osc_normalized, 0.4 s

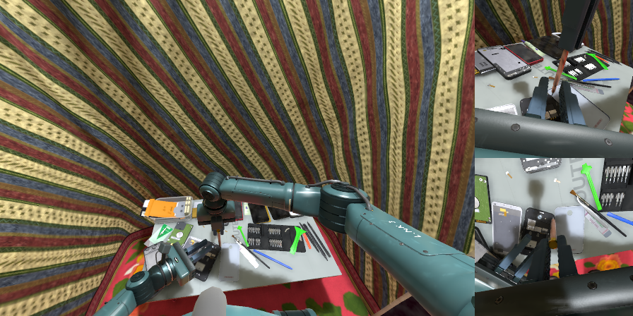R 462 13 386, -1 0 -100, 0 -100 0, 12. L 442 59 333, 56 -80 -21, -82 -57 1, 17. Base. Camera 115 -10 954, 79 -9 -61, -12 -99 0

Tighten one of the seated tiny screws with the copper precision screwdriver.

[-0.001, 0.000, -0.014, 0.000, 0.000, 0.000, 1.00, 0.000, 0.000, 0.000, 0.000, 0.000, 0.000, 0.69, 0.000, 0.000, 0.000]
